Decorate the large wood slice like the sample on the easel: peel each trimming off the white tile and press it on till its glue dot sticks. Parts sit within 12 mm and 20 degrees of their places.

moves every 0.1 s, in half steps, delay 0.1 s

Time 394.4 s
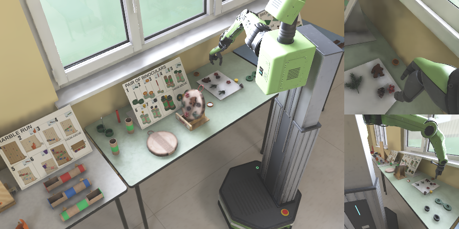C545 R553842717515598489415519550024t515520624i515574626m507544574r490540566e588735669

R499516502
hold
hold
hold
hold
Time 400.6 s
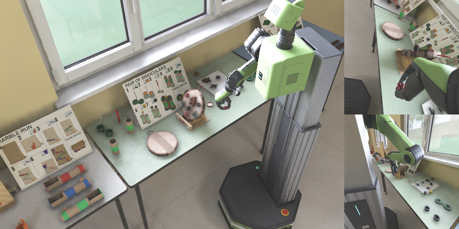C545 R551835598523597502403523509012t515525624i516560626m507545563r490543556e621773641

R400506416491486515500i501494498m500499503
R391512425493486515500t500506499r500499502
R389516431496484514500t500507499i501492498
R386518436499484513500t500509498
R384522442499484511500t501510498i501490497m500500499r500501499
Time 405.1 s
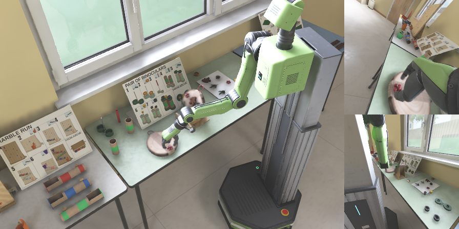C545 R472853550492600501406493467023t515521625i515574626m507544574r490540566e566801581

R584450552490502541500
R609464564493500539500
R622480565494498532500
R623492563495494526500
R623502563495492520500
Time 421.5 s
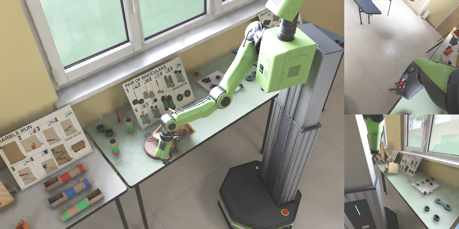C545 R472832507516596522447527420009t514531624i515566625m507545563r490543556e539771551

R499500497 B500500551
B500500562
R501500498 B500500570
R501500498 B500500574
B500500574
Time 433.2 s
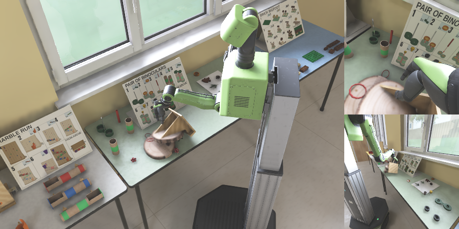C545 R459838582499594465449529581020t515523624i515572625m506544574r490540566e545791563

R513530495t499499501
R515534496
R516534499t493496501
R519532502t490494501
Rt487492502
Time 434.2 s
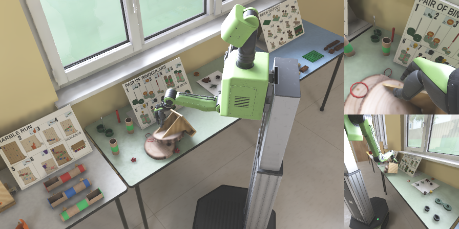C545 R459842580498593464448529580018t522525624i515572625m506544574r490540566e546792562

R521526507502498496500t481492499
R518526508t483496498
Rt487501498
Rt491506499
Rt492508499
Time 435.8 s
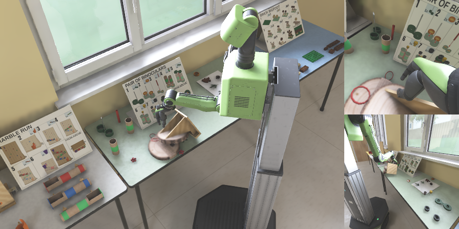C545 R460843580500593464448530580012t510531623i515572625m506544574r490540566e547792562

R488468503t504494502
R486462502t505492502
R487464505t505493501
R489468506501500498500
R492476503
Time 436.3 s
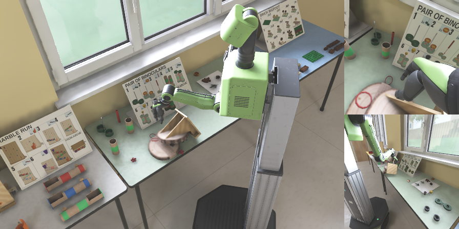C545 R457835581499594465448529580020t514523624i515572625m506544574r490540566e544791563

R495484502
R497492501
hold
hold
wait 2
R500486500t500496500i500504500
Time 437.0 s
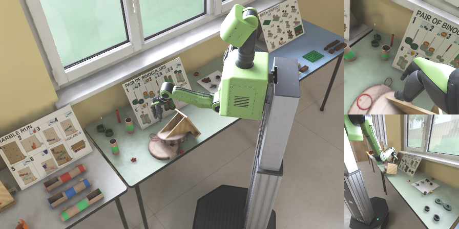C545 R456832582500594466448530580021t515522624i515572625m506544574r490540566e541791564

R500468500t500487500i500512500
R500450500502500501500t500480500i500520500
R500438500502502501500t500475500i500524500
R498426499t500477499i500521499
R498420499i500513498
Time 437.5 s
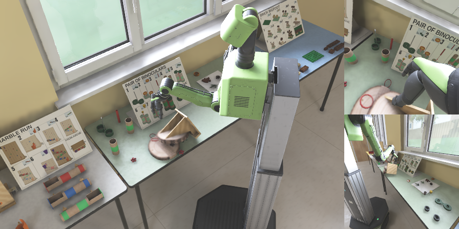C545 R456822582499594466448528581051t515502625i515593626m506544574r490540566e540790565

R499426497501502498500
R499434497
R499448497
R498462499
R498482499500500500500
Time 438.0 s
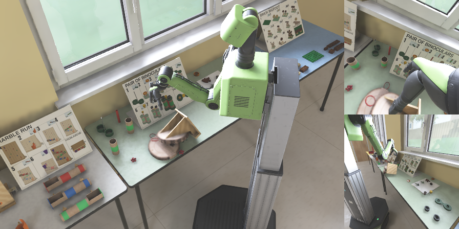C545 R456804582499594467450528582072t515488623i515606624m506544574r490540566e533788568

R500494500
hold
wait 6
R501498498
R500486500e500486500
R500470500e500468500
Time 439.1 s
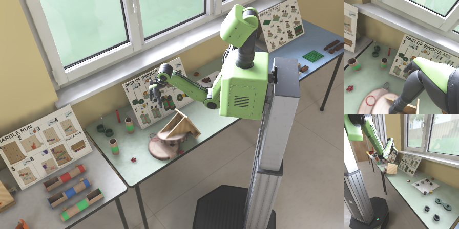C545 R456802582499594467450528582072t515488623i515606624m506544574r490540566e532787568

R498458499e500456500
R501458498e501456498
R500466500e500466500
R500484500e500482500
hold
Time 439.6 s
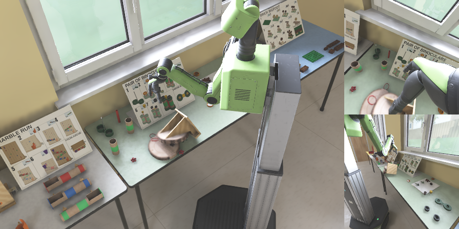C545 R456792581499594467450528582072t515488623i515606624m506544574r490540566e532778568

R500500500
hold
hold
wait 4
B500500497
B500500489
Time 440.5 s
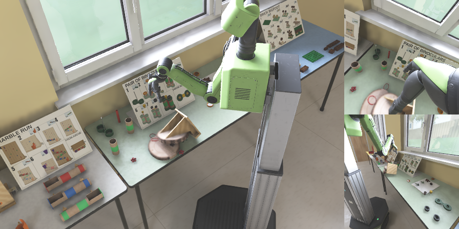C545 R456792582499594467450528582072t515488623i515606624m506544574r490540566e532777568

B500500478
R502500501 B500500467
B500500457
R502500501 B500500447
B500500439
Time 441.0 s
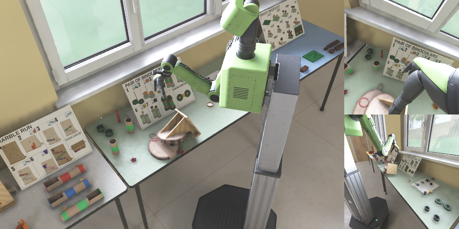C545 R463792591496594467457528586072t515488623i515606624m506544574r490540566e538777571

B500500433
R502500501 B500500427
B500500423
B500500419
R500498500500500500500 B500500418
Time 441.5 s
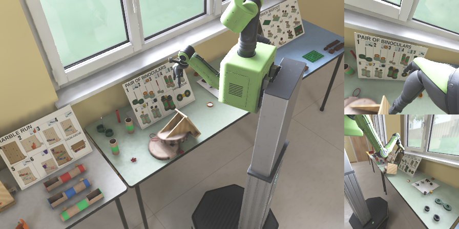C545 R489792614488595470480528594072t515488623i515606624m506544574r490540566e556777575

B500500418
B500500420
B500500423
B500500428
B500500434
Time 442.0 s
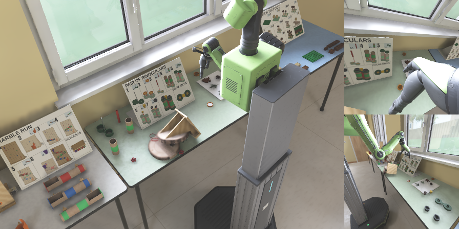C545 R524792631480595474508528596072t515488623i515606624m506544574r490540566e577777575

B500500441
B500500449
B500500459
B500500469
R498500499 B500500480
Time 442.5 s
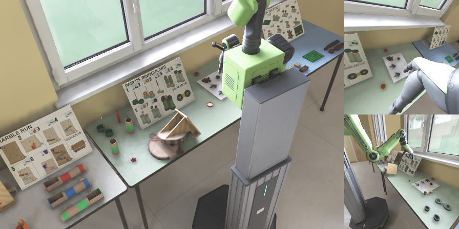C545 R551792637475594479528528592072t515488623i515606624m506544574r490540566e591777571

B500500490
B494500498
B482500501
B466500501
B453500501
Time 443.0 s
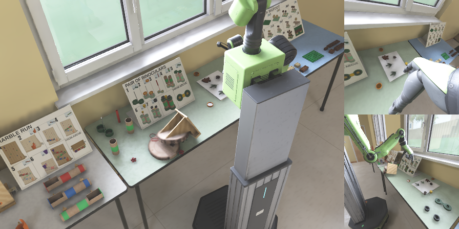C545 R557792635474594479531528591072t515488623i515606624m506544574r490540566e595777567

R504494491 B445500501
B441500500
B441500500
B447500500
B456500501
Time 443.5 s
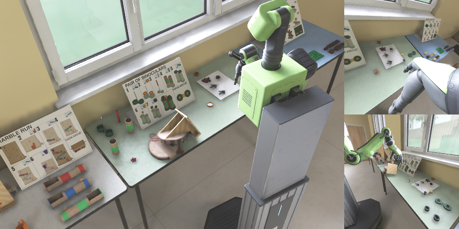C545 R570791609474594480531528591072t515488623i515606624m506544574r490540566e608777542

B469500500
B484500500
B496500503
B501500510
B501500518
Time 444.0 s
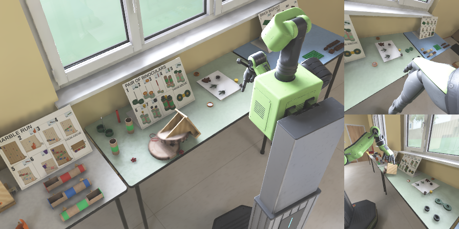C545 R576791596474594480531528591072t515488623i515606624m506544574r490540566e614777529

B500500527
B500500536
R499498497 B500500544
B500500551
B500500558
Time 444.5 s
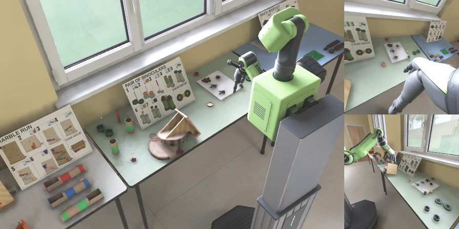C545 R561791595476594477521528594072t515488623i515606624m506544574r490540566e606777532

R498500499500500500500 B500500565
B500500571
B500500575
R498500499 B500500578
B500500581
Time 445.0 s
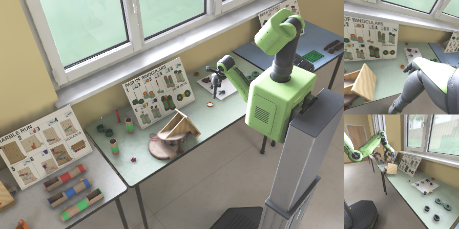C545 R530792585483594472498528596072t515488623i515606624m506544574r490540566e589777535

R498500499500498500500 B500500584
B500500585
B500500585
B500500584
B500500583
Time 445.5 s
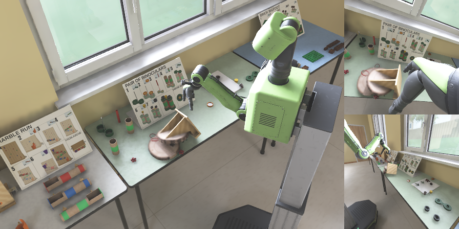C545 R495792563492594468468528591072t515488623i515606624m506544574r490540566e567777533

B500500581
B500500576
B500500572
B500500567
B500500561
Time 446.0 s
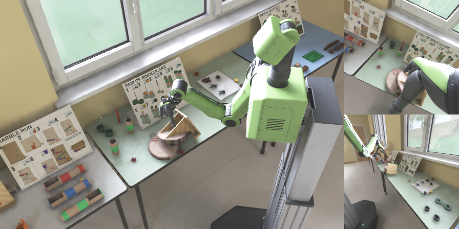C545 R471792533502594467444528578072t515488623i515606624m506544574r490540566e547777525

R502500501 B500500554
B500500547
B500500540
B500500531
R500500500500502500500 B500500522
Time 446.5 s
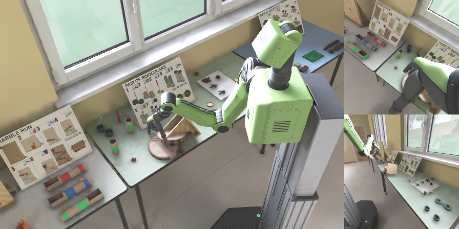C545 R459792510508594468430528565072t515488623i515606624m506544574r490540566e536777517

B500500514
R501500503
hold
hold
hold
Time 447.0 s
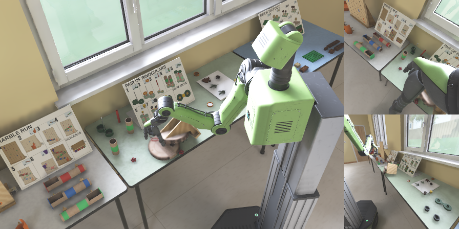C545 R457792505509594469427528563072t515488623i515606624m506544574r490540566e534777515

hold
hold
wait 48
Rt500497499i503505498
Rt500496499i503504499
Ri503505498
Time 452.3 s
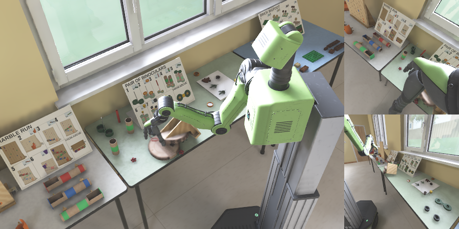C545 R458792505509594469427528563075t515486623i516608623m506544574r490540566e534777515

Rt500498499i504505498
Ri504502499
Ri503502499
Ri502502499
Rt500501500i501502499
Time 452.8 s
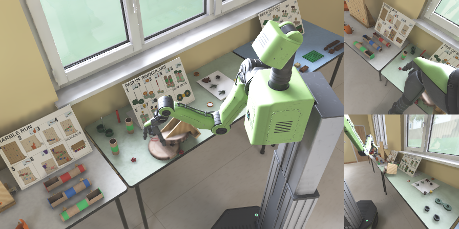C545 R458792505509594469427528563077t515484621i521608623m506544574r490540566e534777515

hold
Rt501501501
Rt504500501i500502499
Rt502500500
R501502503t498499500
R500510515503502497500i500502499
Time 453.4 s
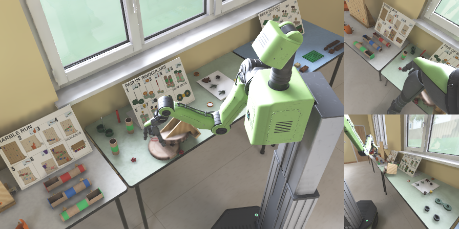C545 R458792505509594469427528563076t517484622i522606624m506544574r490540566e534777515

R499520530508502493500
R500532548510504489500
R500540562513506486500i500502499
R501546573514506484500
R502548580516506485500
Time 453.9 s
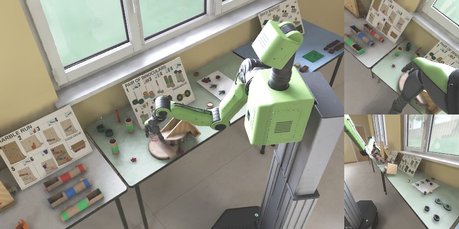C545 R458798515516595475431529567075t515484621i522604625m506544574r490540566e534776521

R505550584516508485500i500503499
R508550587515508483500i500503499
R508548587515506483500
R510546588514506484500
R513544587513508486500
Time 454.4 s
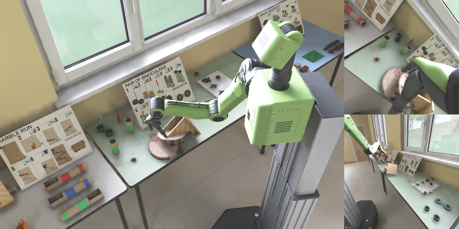C545 R460813539531594487441530575075t515484621i521603625m506544574r490540566e533773531

R514542588511506485500
R518542590511506485500
R519540588510506487500
R520534582508506488500i500502499
R518528570507506490500
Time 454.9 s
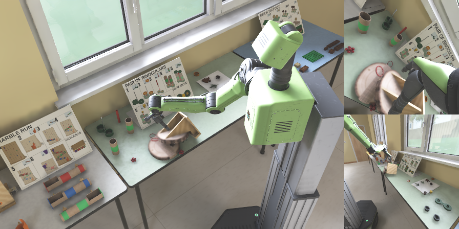C545 R464824562542590493450530581075t515484621i521603625m506544574r490540566e531768539

R517522554505504494500
R515514540504502495500i500503499
R508506521i500503499
R503502508
hold
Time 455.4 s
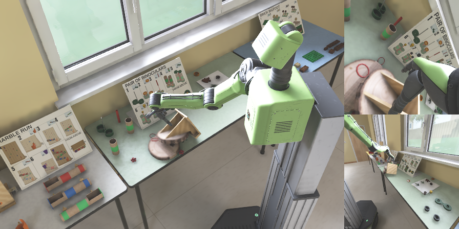C545 R467828573547588494454530583074t515484621i521602625m506544574r490540566e529765543

hold
hold
R503504499
R503508499
R503512497
R503510497498500499500
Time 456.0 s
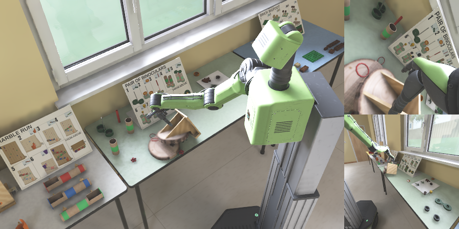C545 R468829573547588494454530583074t515484621i521602625m506544574r490540566e529765543

R503510497
R503510499498498499500
R504512500
R504512500
R505510498498500499500
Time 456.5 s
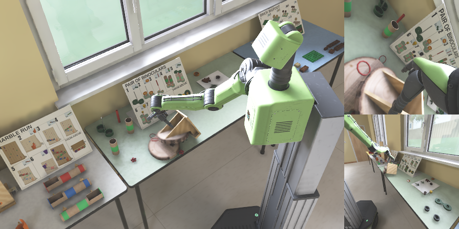C545 R469832573547588494453531583074t515484621i521603625m506544574r490540566e529766542

R505510498
R505510498
R507510499500500500500
R507510499
R507510499
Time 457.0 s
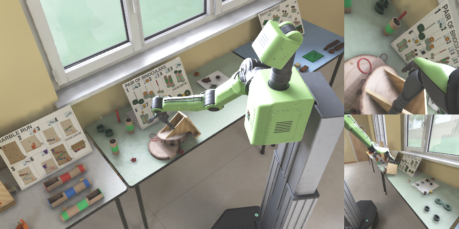C545 R470835573548588493453532583075t515484621i521603625m506544574r490540566e530766542

R507510499
R507510499i500502499
R505510498
R504510500
R504510500i500503499
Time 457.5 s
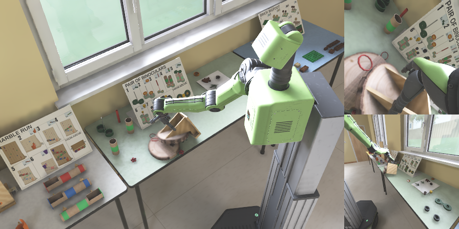C545 R472838573548588493453532582074t515484621i521601626m506544574r490540566e531767542

R507510499i500503499
R507510499
R507508499500500500500
R507510499
R505510498
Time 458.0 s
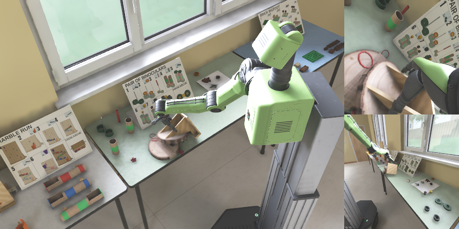C545 R474841572548588493453532582074t515484621i521601626m506544574r490540566e532768541

R504510500
R504508500
R504506500
Rt500500501
R500498500
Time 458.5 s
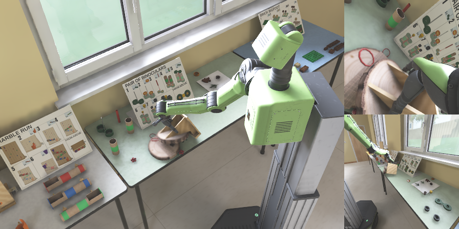C545 R475843572548588493453532582075t514482621i521601626m506544574r490540566e532768541

hold
Rt500501501
R499500502i501502499
hold
hold
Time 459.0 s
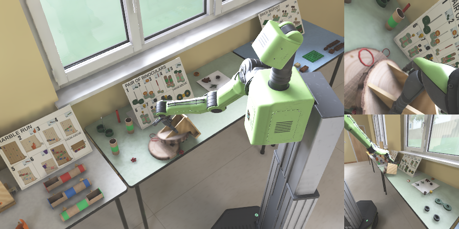C545 R475842572548588493453532582075t515482621i521601626m506544574r490540566e532768541

R496496500499502497500i500503499
R494492499498502495500i500503499
Ri499503499
R498498499
Ri500502499
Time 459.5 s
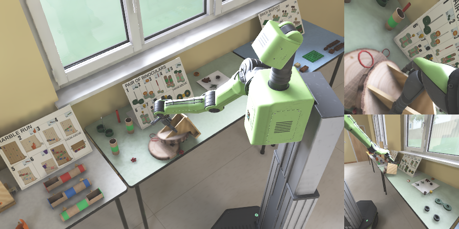C545 R474841572550586492455534582075t515482621i521600626m506544574r490540566e530767541

Ri501502499
Rt500510503i494499499
Ri494500499
Ri495504499
Ri499501500
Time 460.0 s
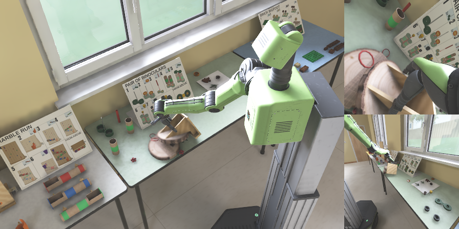C545 R474841572550586492455534582069t514486622i516597626m506544574r490540566e530767541

Rt501509503i500496501m500500498r500501498
R501502503t501509503m500500497r500500497
Rt501510503i500494501m500500497r500500497
Rm500500497r500500497
Rt500510503m500500497r500500497
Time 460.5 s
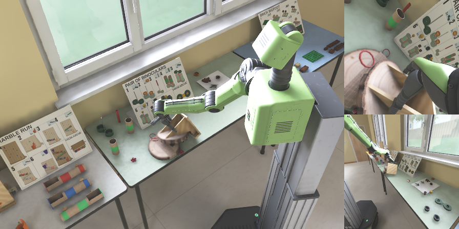C545 R474841572550586492455534582066t515489623i515596627m506544571r490540563e530767541

Ri500498500m500500497r500501498
Rm500500497r500501498
Rt500509502i500496501r500501498
Rt500509502i500494501m500500497r500501498
Rt500509502r500501498
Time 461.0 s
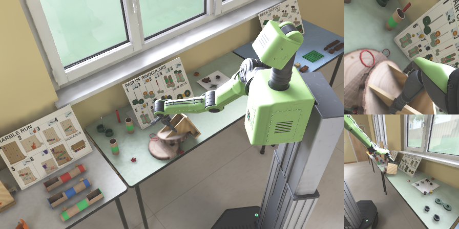C545 R474841572550586492455534582063t515492624i515595627m506544567r490542559e530767541

Rm500501497r500501498
Rr500501498
Rt499509502
Rt499512502i500492501
Rt499517503i500487502
R503500503t499518503i500486502
R505498503502500501500t499520503i501482501
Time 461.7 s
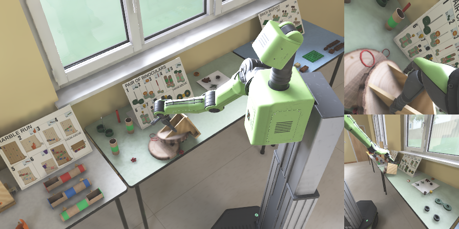C545 R474841572550586492455534583062t515493624i515594627m506545563r490543556e530767541

R505498503t499520503i501480501
R504496500501500503500
R504492500503500503500
R507490499503498503500
R507490499505498504500
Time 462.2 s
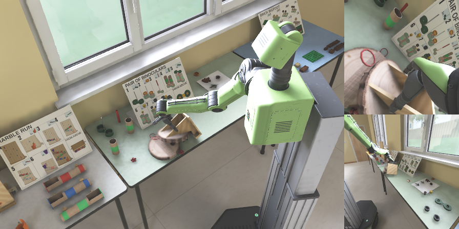C545 R476840573548588494454531583061t515494625i515594627m506545563r490543556e534768542

R507490499504500506500
R509490500504500506500
R511490501506500507500
R512488499505500509500
R512488499506500511500
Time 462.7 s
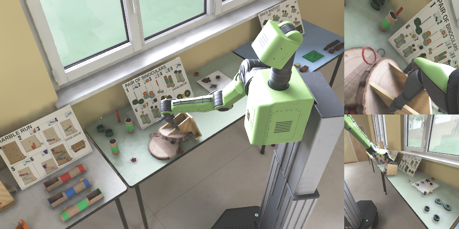C545 R478838574543590498452524584061t515494625i515594627m506545563r490543556e541770544

R512492497505500513500
R514496498503500517500
R515498496503500517500
R515498496502500519500
R512498497502500521500t497519503i501480501m500500499
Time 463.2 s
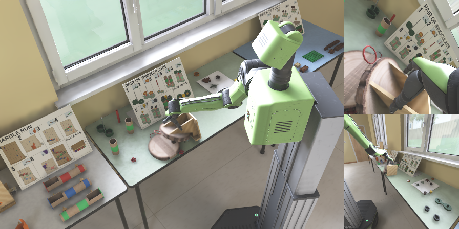C545 R481837574529596502449514585061t515494625i515594627m506545563r490543556e552770548

R512498499500500520500
R512496499501500518500
R511494501500500515500t500520503
R510494502500500513500
R507496503500500509500
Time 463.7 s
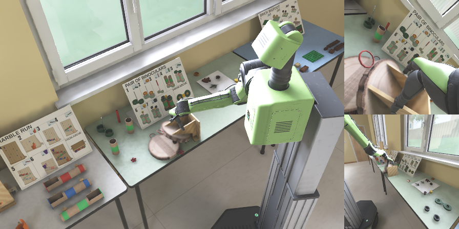C545 R484836574513599503448505585060t512494625i516593627m506545562r490543556e562768552

Rt502518503
hold
R503498503
hold
R507494508502500505500
